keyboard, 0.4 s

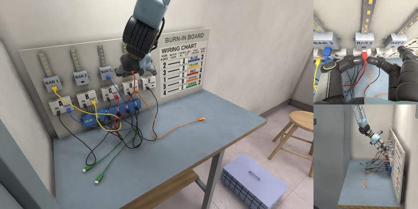R -116 241 687, -25 65 72, 91 -10 40, 7, tips 0 -18 159, 30 97 175, 0 12 161, -30 96 175. Camera 505, -2 51 86, 100 3 0

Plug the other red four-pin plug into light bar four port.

> a1 f2 w4 k1 q1 x7 index 0 -1 1 ring 0 0 1
